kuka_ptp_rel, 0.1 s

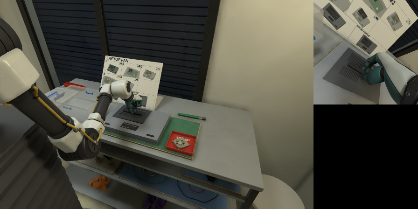R joints 8 14 93 1 -65 21, 490 -346 864, 0 -1 -100, 95 -32 1, 9, tips 15 34 125, 24 57 126, 7 58 125, -10 42 57, -22 42 51. Torso joints 441. Base. Camera -274 -514 1406, 84 3 -54, 5 -100 1

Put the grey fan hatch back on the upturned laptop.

GRIP(0.0)
